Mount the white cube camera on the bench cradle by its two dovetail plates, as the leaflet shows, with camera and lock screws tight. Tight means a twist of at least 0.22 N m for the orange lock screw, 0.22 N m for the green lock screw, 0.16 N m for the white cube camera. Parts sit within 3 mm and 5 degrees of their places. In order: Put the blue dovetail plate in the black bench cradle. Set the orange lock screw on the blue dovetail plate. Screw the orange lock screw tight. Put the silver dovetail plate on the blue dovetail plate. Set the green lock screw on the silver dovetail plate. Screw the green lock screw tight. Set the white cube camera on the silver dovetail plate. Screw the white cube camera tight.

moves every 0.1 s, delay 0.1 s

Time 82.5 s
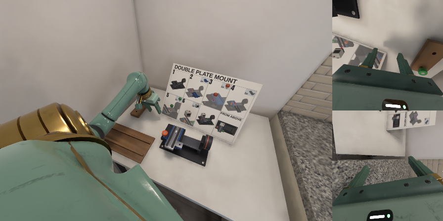C544 R614580264487567573508427568110e611557153 L484623376526596508411521540056e429597319 E546544

L472483529489455508500e492464530
L470478532492457509500e494461530
L469478533494460508500e498463527
L475487526496467507500e502475518
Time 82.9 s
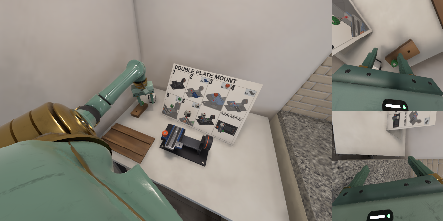C544 R614580264487567573508427568110e611557153 L471617389509600503404509472056e426582331 E546544

L484497516498476505500e505488510
L493501507499488503500
hold
L500500500501500500500
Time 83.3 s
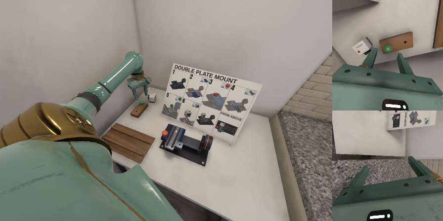C544 R614580264487567573508427568110e611557153 L463614397500600499421500439056e427575337 E546544

hold
hold
hold
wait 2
L501500499
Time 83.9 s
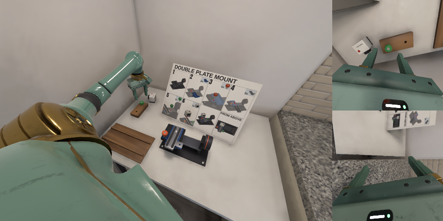C544 R614580264487567573508427568110e611557153 L464614397500600500421500439056e427575337 E546544

hold
hold
hold
L497509501
L495518502499500500500
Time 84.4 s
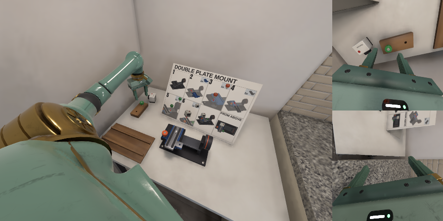C544 R614580264487567573508427568110e611557153 L464615397500600500421500439056e427575337 E546544

L496522501
L498521500
L500518500
L500514500
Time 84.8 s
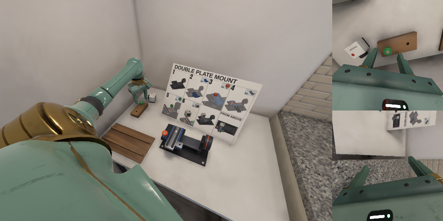C544 R614580264487567573508427568110e611557153 L462624397500600499421499439056e429580335 E546544

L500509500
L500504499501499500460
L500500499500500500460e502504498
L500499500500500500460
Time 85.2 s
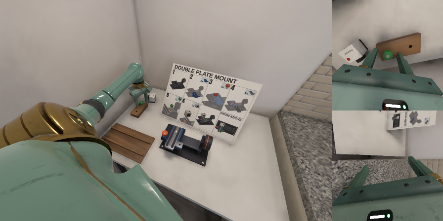C544 R614580264487567573508427568110e611557153 L462628397500600500421500439054e429581334 E546544

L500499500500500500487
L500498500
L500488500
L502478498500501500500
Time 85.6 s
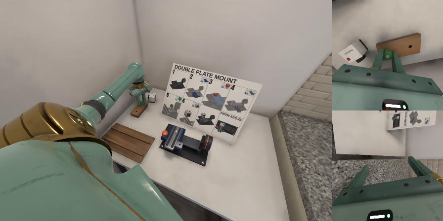C544 R614580264487567573508427568110e611557153 L462627397500600499421500439024e430582334 E546544

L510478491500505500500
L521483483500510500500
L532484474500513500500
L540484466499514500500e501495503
